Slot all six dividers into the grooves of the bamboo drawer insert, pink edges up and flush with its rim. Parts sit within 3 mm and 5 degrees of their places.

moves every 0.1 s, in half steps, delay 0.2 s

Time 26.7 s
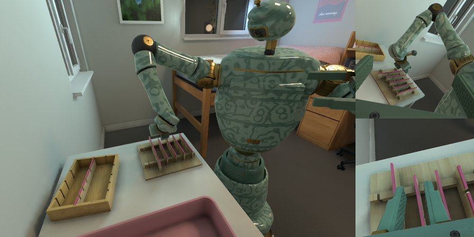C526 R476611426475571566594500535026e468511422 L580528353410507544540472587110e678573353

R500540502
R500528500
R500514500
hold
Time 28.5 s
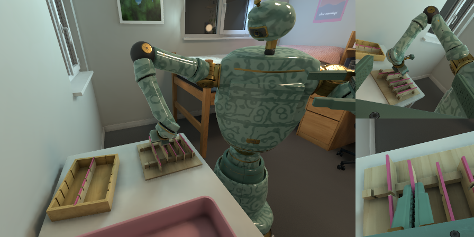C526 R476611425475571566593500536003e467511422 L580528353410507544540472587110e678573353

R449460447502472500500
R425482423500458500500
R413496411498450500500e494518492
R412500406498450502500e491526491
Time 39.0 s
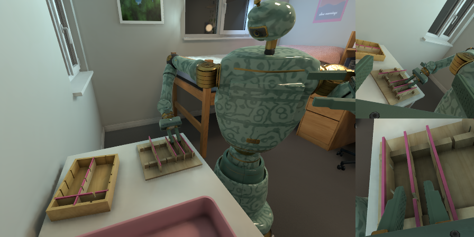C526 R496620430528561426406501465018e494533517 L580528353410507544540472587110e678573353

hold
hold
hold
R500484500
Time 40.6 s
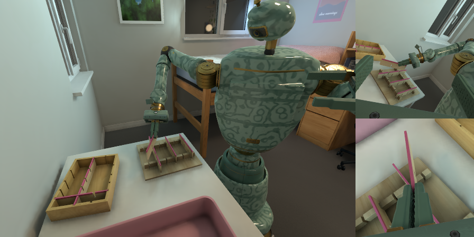C526 R463602405479561424404501527003e482522506 L580528353410507544540472587110e678573353

R420500429500564502500
R420500429500564502500
R418500431502562500500
R416500431502562500500
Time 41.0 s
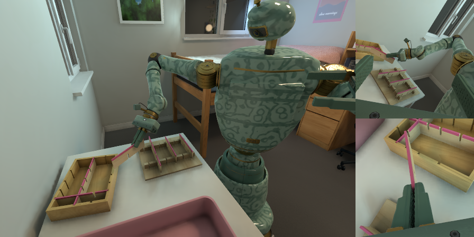C526 R448602392451561438422501562003e466532488 L580528353410507544540472587110e678573353

R416500431502562502500
R416502431500562502500
R420506435500560502500
R439512450500546502500
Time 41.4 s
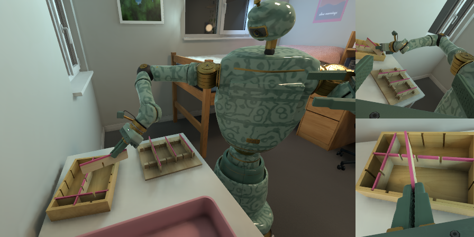C526 R430603377429562466457501590003e457544463 L580528353410507544540472587110e678573353

R462518468500530500500
R481512485500514500500
hold
hold
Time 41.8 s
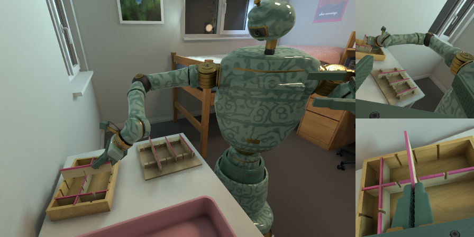C526 R421606370423562484480501598003e457550447 L580528353410507544540472587110e678573353

hold
R500502502
R498506504500502500500
R496508504
R496510504
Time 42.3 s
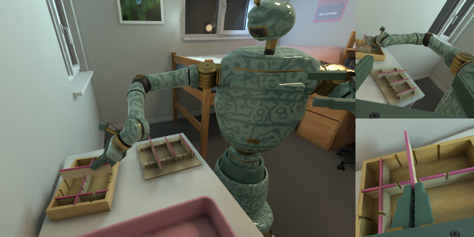C526 R421607370423562484480501598003e457550447 L580528353410507544540472587110e678573353

R500510502
R502510500
R500510500
R500510500
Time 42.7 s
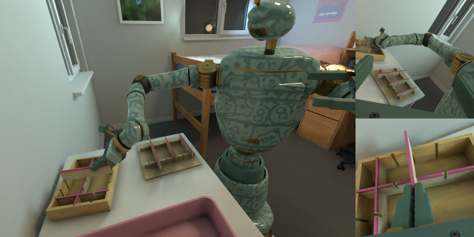C526 R420609370423562484481501598003e457551447 L580528353410507544540472587110e678573353

R500510502
R502510502
R502510502
R500510500
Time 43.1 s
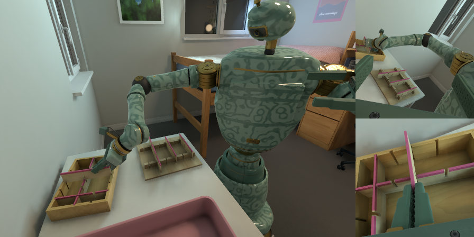C526 R420611370423562484481501598003e457551446 L580528353410507544540472587110e678573353

R500510500
R500510500
R500510502
R500510502
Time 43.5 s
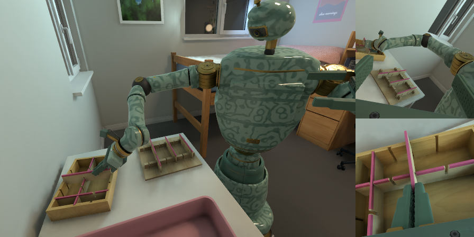C526 R420614370423562484481501598003e457552445 L580528353410507544540472587110e678573353

R500512502
R500512500
R502510500
R502510500
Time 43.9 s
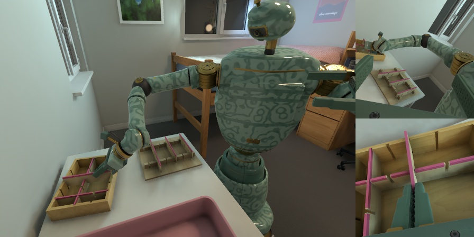C526 R420616370423561484481501598003e457553445 L580528353410507544540472587110e678573353

R500510500e500498492
R500510502
R500508502
R500512502
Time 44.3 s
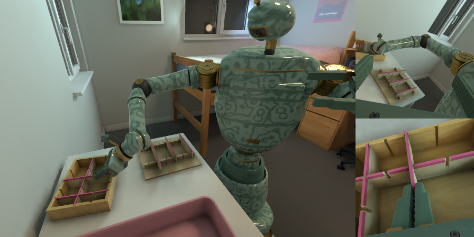C526 R420619370423561484481501598003e458553444 L580528353410507544540472587110e678573353

R500512500
R502512500
R502512502
hold
